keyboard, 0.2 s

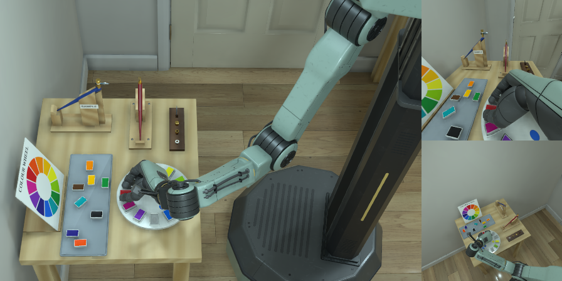R -142 1424 844, -63 78 2, 7 3 100, 9, tips 20 36 148, 21 75 150, 8 53 83, -13 50 73. Camera 1460, 5 81 58, 100 -6 0

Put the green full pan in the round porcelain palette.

> a1 r10 w1 thumb -1 0 0 index -1 1 0 middle 0 -1 3 ring 0 -1 4
